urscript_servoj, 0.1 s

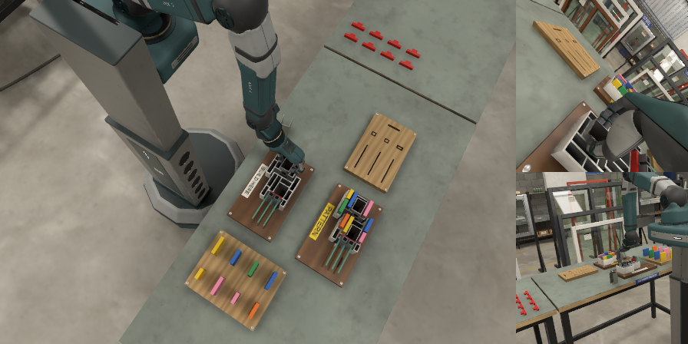R joints 94 59 119 -35 -7, 39 -474 929, -7 -1 -100, 3 -100 0, 31, tips 15 23 125, 21 69 126, 4 69 126. Torso joints 862. Base. Camera -357 -587 1960, 29 16 -94, 54 -84 2
servoj([1.6384, 1.0233, 2.0790, -0.6148, -0.1236])
rq_move(172)
set_thumb([0.015, 0.023, 0.125])
set_index([0.021, 0.069, 0.126])
set_middle([0.004, 0.069, 0.126])
set_torso([0.862])
set_base([0.000, 0.000, 0.0000])

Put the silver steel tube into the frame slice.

servoj([1.6397, 1.0222, 2.0800, -0.6144, -0.1252])
rq_move(147)
set_thumb([0.015, 0.018, 0.125])
set_index([0.021, 0.075, 0.126])
set_middle([0.004, 0.075, 0.126])
set_base([0.000, 0.000, 0.0002])
